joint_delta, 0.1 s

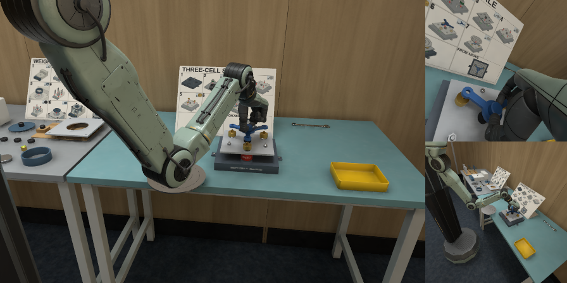R joints -22 23 101 2 -84 -2, 658 257 965, 4 2 -100, 91 41 5, 10, tips 23 35 129, 24 76 130, 8 52 79, -14 49 71. Torso joints 675. Base. Camera 19 -536 1405, 47 77 -44, 86 -52 0

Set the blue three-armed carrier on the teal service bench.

R500509509500481501490t501508497i501491496m500501497r500501497 B500500500
